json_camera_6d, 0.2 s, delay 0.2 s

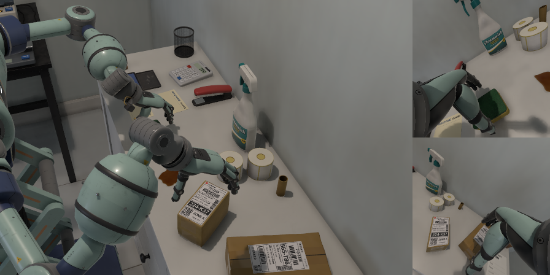R -7 107 951, -2 74 67, 93 -24 29, 96, tips 15 -12 123, 21 106 124, 4 106 125, -13 107 122. L -161 -40 1446, -2 73 68, -85 34 -39, 90, tips 15 6 124, 21 -99 125, 4 -100 125, -12 -100 122. Camera 1012, 2 -74 -68
{"right": {"position": [-0.007, 0.107, 0.951], "rotation": [-0.372, -0.629, 0.682, 0.928, -0.235, 0.289], "gripper": 0.096, "thumb": [0.015, -0.012, 0.123], "index": [0.021, 0.106, 0.124], "middle": [0.004, 0.106, 0.125], "ring": [-0.013, 0.107, 0.122]}, "left": {"position": [-0.161, -0.040, 1.446], "rotation": [0.518, 0.588, -0.621, -0.855, 0.339, -0.392], "gripper": 0.090, "thumb": [0.015, 0.006, 0.124], "index": [0.021, -0.099, 0.125], "middle": [0.004, -0.100, 0.125], "ring": [-0.012, -0.100, 0.122]}}

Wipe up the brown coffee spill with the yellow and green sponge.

{"right": {"position": [-0.007, 0.107, 0.950], "rotation": [-0.372, -0.629, 0.682, 0.928, -0.235, 0.289], "gripper": 0.096, "thumb": [0.015, -0.012, 0.123], "index": [0.021, 0.106, 0.124], "middle": [0.004, 0.106, 0.125], "ring": [-0.013, 0.107, 0.122]}, "left": {"position": [-0.162, -0.018, 1.465], "rotation": [0.518, 0.587, -0.622, -0.855, 0.339, -0.392], "gripper": 0.090, "thumb": [0.015, 0.006, 0.124], "index": [0.021, -0.099, 0.125], "middle": [0.004, -0.099, 0.125], "ring": [-0.012, -0.099, 0.122]}}
